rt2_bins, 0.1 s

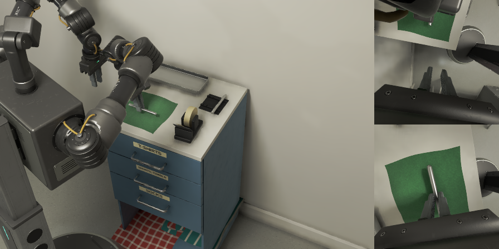R 496 35 34, 6 -19 -98, -96 -29 0, 11. L 404 177 140, 0 0 -100, -96 -28 0, 22. Base. Camera -454 -1250 1441, 50 53 -69, 71 -70 -2

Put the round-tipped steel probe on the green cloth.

0 127 128 124 128 128 128 255 128 128 128 128 128 128 204 128 128 128
